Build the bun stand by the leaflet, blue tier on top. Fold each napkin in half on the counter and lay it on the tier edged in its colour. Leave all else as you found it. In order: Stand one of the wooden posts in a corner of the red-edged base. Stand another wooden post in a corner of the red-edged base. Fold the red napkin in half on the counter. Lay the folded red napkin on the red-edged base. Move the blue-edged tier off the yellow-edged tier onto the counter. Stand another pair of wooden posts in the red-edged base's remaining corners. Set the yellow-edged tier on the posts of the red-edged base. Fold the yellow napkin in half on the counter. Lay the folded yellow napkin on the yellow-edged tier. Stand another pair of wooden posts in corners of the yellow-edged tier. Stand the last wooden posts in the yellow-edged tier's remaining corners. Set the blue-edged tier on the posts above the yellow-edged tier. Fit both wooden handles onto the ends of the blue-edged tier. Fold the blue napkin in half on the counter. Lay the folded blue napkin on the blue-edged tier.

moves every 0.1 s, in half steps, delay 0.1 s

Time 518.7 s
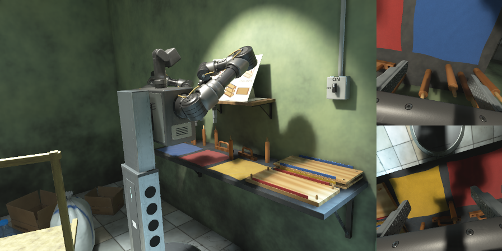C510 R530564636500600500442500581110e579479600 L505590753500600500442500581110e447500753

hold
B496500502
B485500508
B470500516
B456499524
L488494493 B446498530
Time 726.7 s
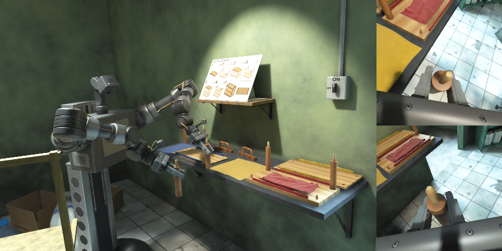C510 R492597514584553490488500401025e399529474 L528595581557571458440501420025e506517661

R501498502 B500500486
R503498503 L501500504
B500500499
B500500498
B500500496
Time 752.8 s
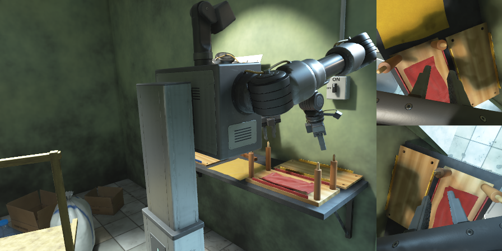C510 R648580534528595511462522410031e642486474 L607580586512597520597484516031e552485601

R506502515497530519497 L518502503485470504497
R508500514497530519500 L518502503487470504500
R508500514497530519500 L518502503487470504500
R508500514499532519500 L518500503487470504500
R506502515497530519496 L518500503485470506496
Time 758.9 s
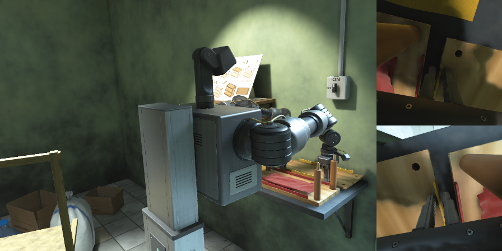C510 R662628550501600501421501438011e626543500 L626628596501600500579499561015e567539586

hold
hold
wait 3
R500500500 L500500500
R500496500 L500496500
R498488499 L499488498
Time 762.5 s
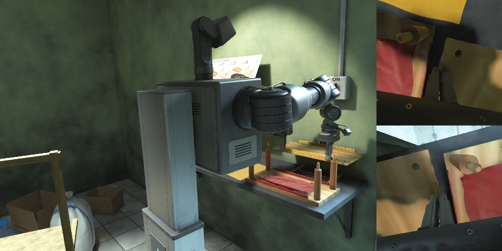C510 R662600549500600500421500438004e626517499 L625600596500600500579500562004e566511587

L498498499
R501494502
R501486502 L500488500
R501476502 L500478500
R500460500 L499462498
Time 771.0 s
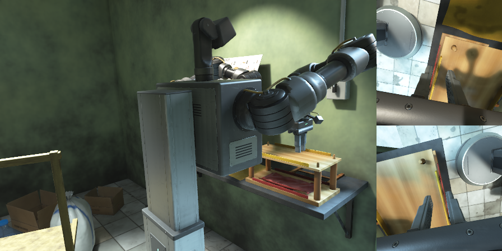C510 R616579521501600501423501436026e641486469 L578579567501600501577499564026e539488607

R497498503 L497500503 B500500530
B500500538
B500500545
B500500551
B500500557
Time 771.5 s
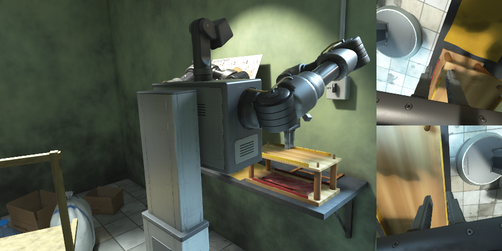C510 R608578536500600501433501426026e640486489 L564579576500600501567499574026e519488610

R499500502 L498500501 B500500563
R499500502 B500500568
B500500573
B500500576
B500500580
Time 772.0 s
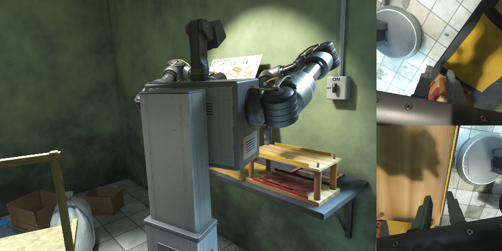C510 R589579559500600501454501411026e632486522 L536579586500600501546499589026e483488608

B500500582
B500500584
B500500586
B500500586
B500500586
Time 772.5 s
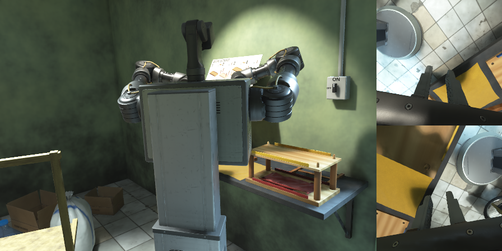C510 R555579581500600501486501401026e611486557 L496579589500600501514499599026e443488593

B500500583
B500500581
B500500580
B500500577
B500500572
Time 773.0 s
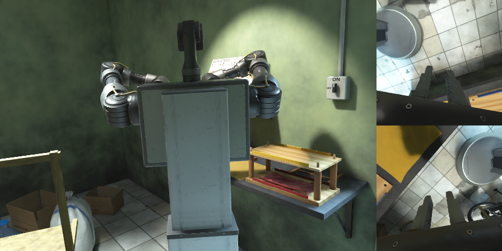C510 R525578589500600501513501401026e582486584 L466579581500600501487499599026e410488568

B500500567
B500500563
B500500557
B500500551
B500500545
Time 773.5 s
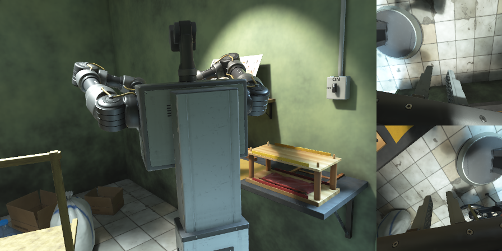C510 R498578590500600501535501406026e555486597 L443579569500600501465499594026e392488544

R502500499 B500500537
B500500529
L502500501 B500500522
B500500515
R504500501 L502500501
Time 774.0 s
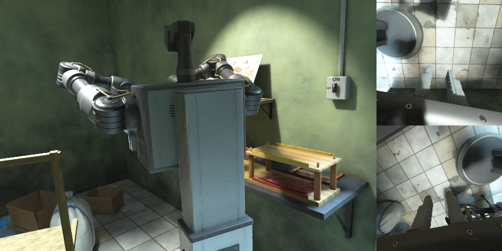C510 R487578588500600501544501410026e542486601 L434579562500600501456499590026e385488531

B506500501
L502498501 B519500499
B534500500
B546500500
R492506510 B554500500
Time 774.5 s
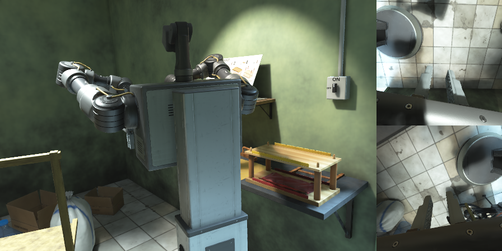C510 R482578599499600501545501411026e537486613 L429578572500600501455499589026e380488543

B558500499
B556500499
B550500500
B540500500
B525500500
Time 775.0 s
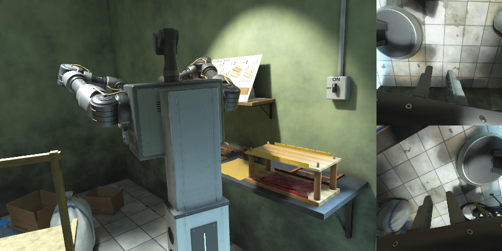C510 R471579625500600500545501411026e527486638 L418579599500600500455500590026e369488568

B511500499
L504496491 B502500495
B499500486
B499500476
L502502506 B500500467
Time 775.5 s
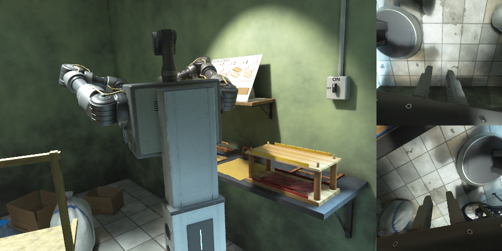C510 R474578627500600501541501409026e530486639 L420578602500600501459499591026e370488575

R502504508 B500500458
B500500450
R503498497 L503498497 B500500442
B500500437
B500500430
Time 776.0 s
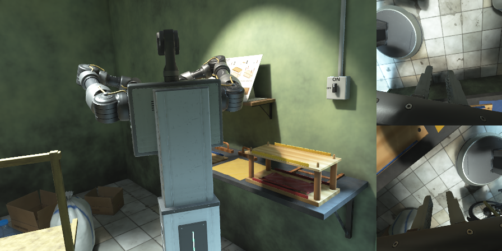C510 R497578629500600501523501403026e554486629 L439579615500600501477499597026e385488597

R502500501 B500500426
L501500502 B500500421
B500500419
B500500417
L501498498 B500500417
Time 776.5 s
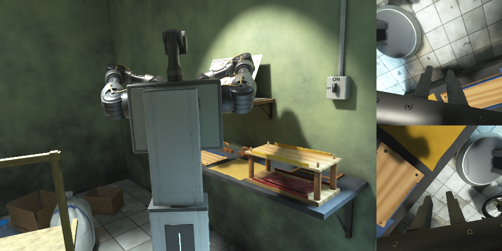C510 R534578622500600501491501400026e585486607 L475579627500600501509499600026e414488624

R499500498 L499500498500502500500 B500500416
L500500500 B500500417
B500500422
B500500426
B500500431
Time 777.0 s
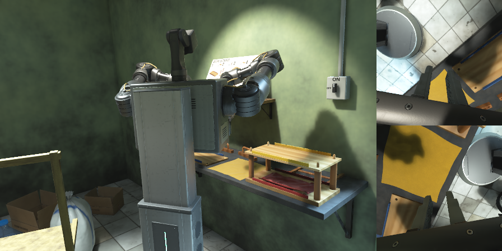C510 R561579607500600501465501406026e609486575 L506579628500600500536500593026e450488643

B500500436
L498500499 B500500443
R498500501 B500500451
B500500459
B500500468
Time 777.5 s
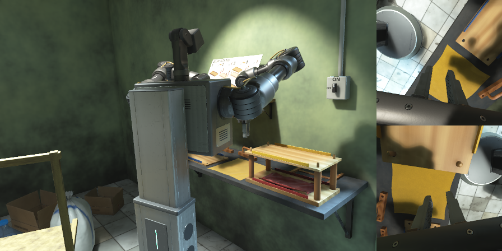C510 R579579591500600501447501415026e619486551 L529579623500600501554499584026e478488648

R497498503 L496500501500498500500 B500500476
B500500486
L497500503
hold
hold
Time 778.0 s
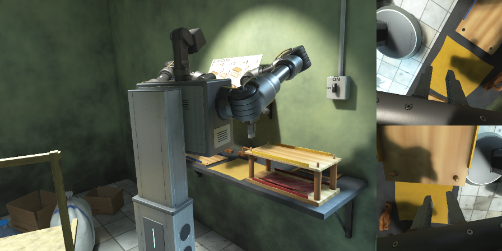C510 R582578587500600501443501418026e621486545 L534579621500600501557499582026e484488649

hold
hold
R500500500500492500500 L502500501
R496502501499484498503 L501502504500502500503e501490496
R494502502499474498500 L502504506502502499500
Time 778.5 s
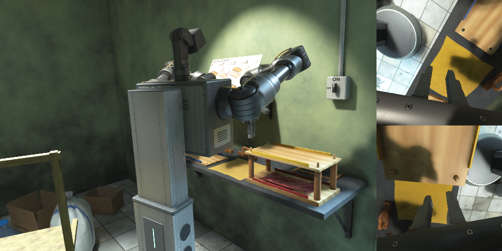C510 R582579588501600501449501414026e620486545 L534579622500600501557499582028e484488649

R492504502498466499500 L502504508501504498500
R494504502498462499500 L504506507501504498500
R495504504499460496500 L505506509
R493504504499460496500 L505506509502502499500
R492504502499460496500 L504504507502504499500
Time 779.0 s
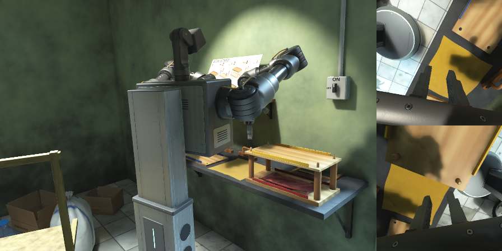C510 R580580588503600500481500402029e617486548 L535581624501600502560498580029e484488649

R492504502498462499500 L504504507503504497500
R493504504498462499503 L505506509503504497503
R493504504498460499500e484490509 L505506509
R495504504499460496500e484490509 L505506509502502499500
R495502504499462496500 L504504507501504498500
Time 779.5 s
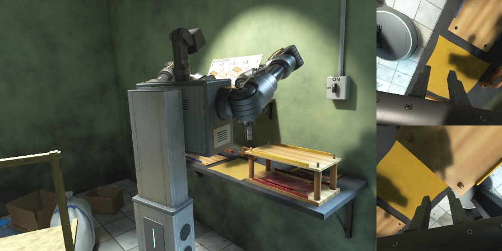C510 R579581589505600499512499401032e614484550 L536582626503600504561495579032e484489649

R492502502499462498500 L504504507
R492504502499460498500 L504506507501504498500
R493504504499460498500 L504506507502504499500
R493504504497460497500 L505506509502504499500
R495504504497462497503 L505506509502502499503
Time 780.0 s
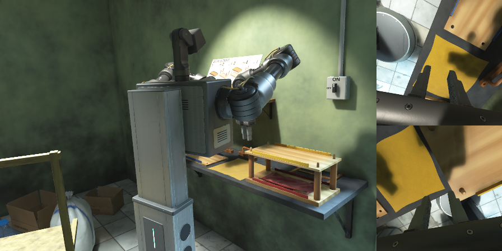C510 R577582590507600500546497411032e611484553 L537583628504600505564494576032e484490650

R495504504499462496500 L505506509501502498500
R493504504499462498500e487492506 L504504507501504498500
R492504502499462498500 L504504507
R492504502498462499500 L504504507502504499500
R493504504497460497500 L505506509
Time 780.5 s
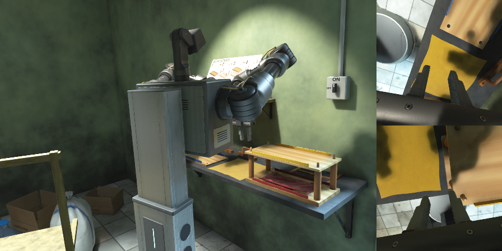C510 R575583591509600502573495431035e608483554 L538585630506600506566492575035e484491650

R493504506499460496500 L507506509501504498503
R493504504499462498503 L507506509503504497500
R493502504499462498500 L504504507
R492502502499460498500 L504504507502502499500
R493504504499460496500 L504506507501504498500
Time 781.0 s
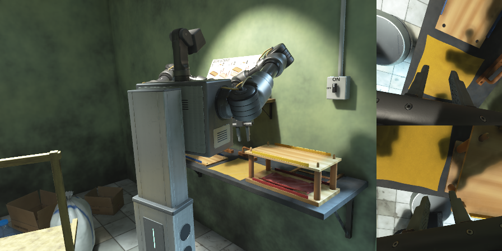C510 R573584592511599504592492461038e606482556 L539586632507599508568490573038e484493650

R493504504497462497500 L504506507501504498500
R493504506498462499500e489494505 L503506510501504498500
R493504504498462499500 L505504509
R493504504499460498500 L505504509502502499503
R492504502499460498503 L504506507502504499500
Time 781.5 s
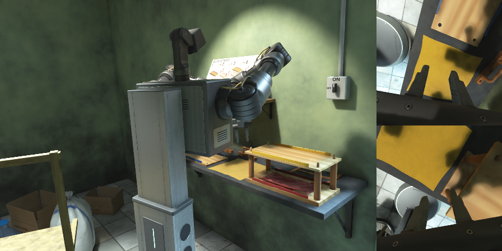C510 R571585593511599506599489494038e603481557 L540587634509599508570488570040e484494651

R495504504499462496500 L505508509502504499500
R498514507499464496500 L508514508501504498500
R503524512499468496500 L511522509503504497500
R511540516499470496500 L515536510503506497500
R517550518498474494500 L520544511503506497500e515528502
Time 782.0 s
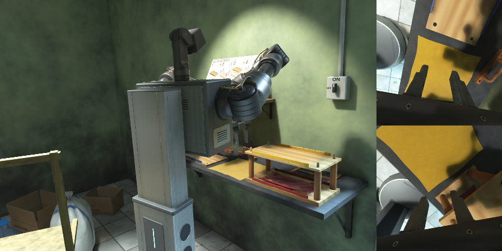C510 R572590596512599509596486525041e602484560 L543592637511599510573485567041e485498652

R519554517498474494500 L522548511503506497500e515530502
R520554519498474494500 L520548511503508497500e513532503
R518554520499476496500 L520548511503508497500e513536503
R518554520500476494500 L520548511503506495500e515534500
R520554519500474494500e508552512 L520550511501506496500e513536501
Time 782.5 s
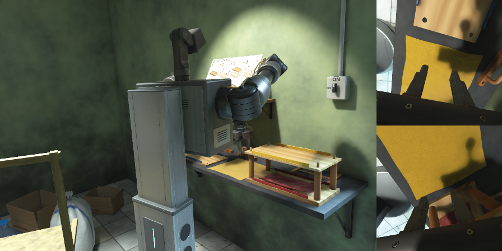C510 R577605601515598511586481548041e602495564 L549606640515598512576481562041e489506652

R520554519501476496500e513560509 L520548511501506498500e513538501
R520554519498480499500e519564503 L520548511500506500500e518536497
R522552519496486501500e521564500 L522548513499504502500e523538492
R521548515495492505500e520556497 L522546513495502505500
R521546515494496510500 L518548514492500510500
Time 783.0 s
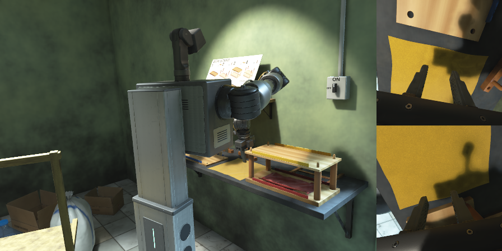C510 R582617605514599510579483559041e606510565 L553617643513599510579484559041e494516650

R518546514493500512500 L518546514492500510500
R518546514491500513500 L518544514492500510500
R515542510492500510500 L515540510492500510500
R511534509494500508500 L511534509494500510500
R505526505494500508500 L505526505496500507500
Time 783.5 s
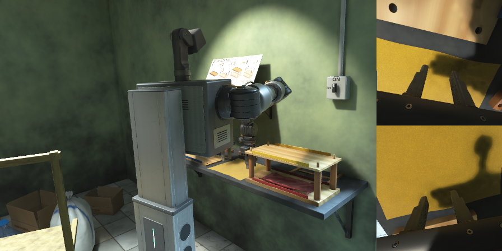C510 R586628609504600503580495560041e608520565 L557628646504600503580495560041e503525645

R501520502496500507500 L502520501495500505500
R500514500497500505500 L500514500497500503500
R499510498 L500510500499500502500
R500504500498500501500 L499506498499500502500
hold
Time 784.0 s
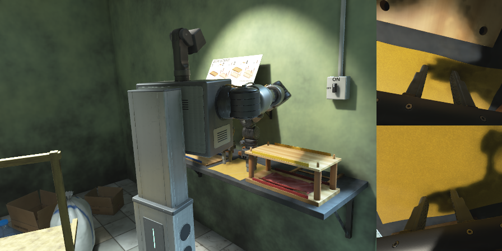C510 R586632609500600500580500560041e607523565 L558632646500600500580500560041e506528643

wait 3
R499500498
hold
R499500498
hold
hold
R500502500 L500500500
R500504500 L500502500
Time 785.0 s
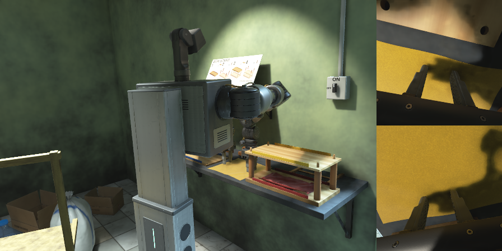C510 R586632609500600500580500560041e607523565 L558632646500600500580500560041e506528643

R499506498 L500506500
R499506498 L500506500
R500506500 L500506500
R500506500 L500506500
R498506501 L500506500
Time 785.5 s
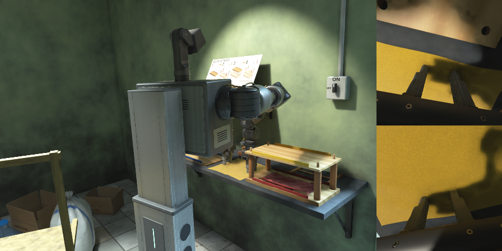C510 R586633608500600500580500560041e607525565 L558633646500600500580500560041e507529643

R498506501500500500497 L500504500
hold
hold
R500506500
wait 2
R500506500500500500495 L500504500500500500493
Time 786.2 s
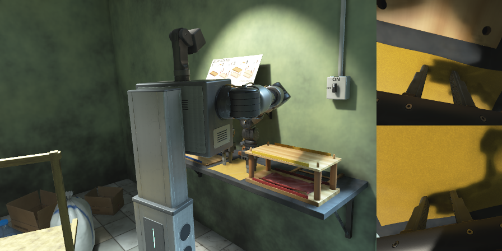C510 R586633608500600500580500560039e607525565 L558633646500600500580500560041e507529643

hold
hold
hold
R500506500500500500495 L502504501500500500495
hold
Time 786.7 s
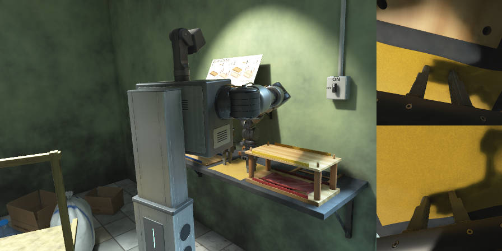C510 R586633608500600500580500560031e607525565 L558633646500600500580500560030e507529643

hold
hold
R502506501500502500493 L500504500500500500494
hold
R502506501500500500500
hold
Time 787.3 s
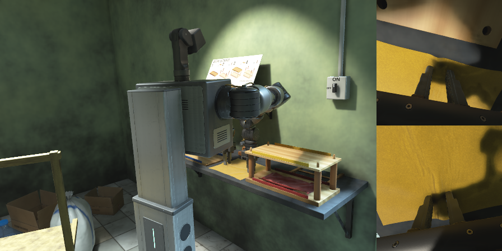C510 R586633608500600500580500560025e607525565 L558633646500600500580500560025e507529643

R502506499500500500495 L501504502498500501494
hold
hold
hold
R502506499500500500494 L501504502500500500495
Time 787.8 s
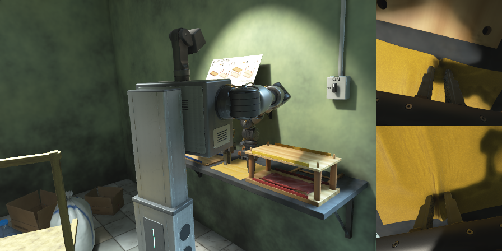C510 R586633608500600500580500560021e607525565 L558633646500600500580500560019e507530643

hold
hold
hold
R502506499498500501492 L500504500500500500493
R502506499498500501492 L500504500500500500493
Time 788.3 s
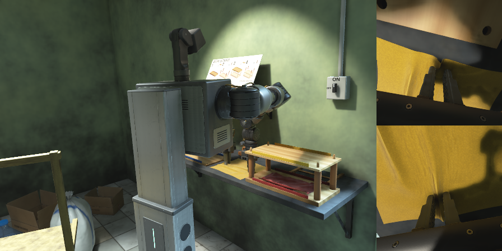C510 R586633608500600500580500560006e607525565 L558633646500600500580500560009e507530643

L501504502500500500495
R500506500500500500495 L501504502500502500495
L501504502500502500495
hold
hold
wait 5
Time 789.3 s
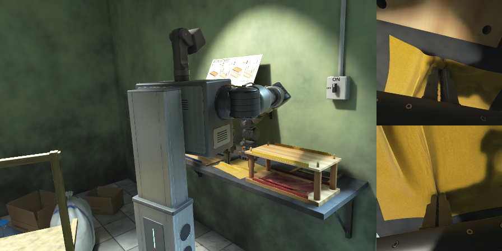C510 R586633608500600500580500560002e607525565 L558633646500600500580500560006e507529643

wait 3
R502504499
L501502502
R502502499 L501500502
R502500499
L499500502
R500498500 L499498502
R499494498 L499496502
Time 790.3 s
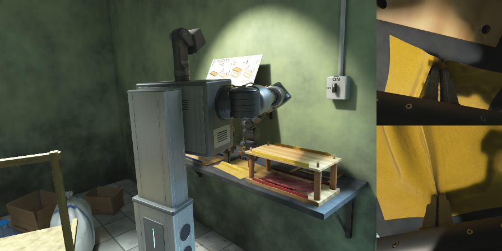C510 R586633609499600500580500560002e607525565 L558633646500600499580500560005e507529643

R499492498 L499496502
R502492499 L499494502
R502492499 L499494502
R502492499 L499492502
R499492498 L498492501
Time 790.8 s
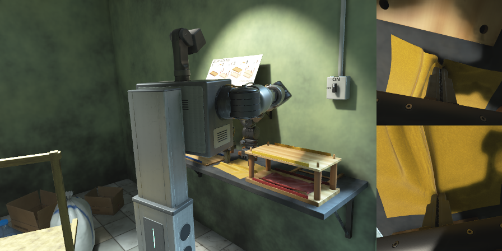C510 R586631609499600500580500560002e608523565 L558631646500600499580500560002e506528643

hold
hold
L499500502
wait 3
R502498499501500498500 L498496501502500499500
R502494499503500495500 L498494501503500497500
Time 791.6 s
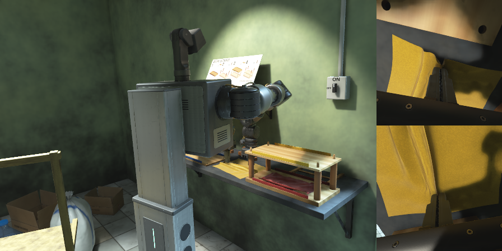C510 R586630609500600500580500560002e608522565 L558630646500600500580500560002e506527643

R502490499504500493500 L498490501507500494500
R499486498506500490500 L498486501508498492500
R499484498506500490500 L498484501508500490500e483480515
R499484498506500490500 L499484502508500490500
R501484498506500492500 L498484501506500492500
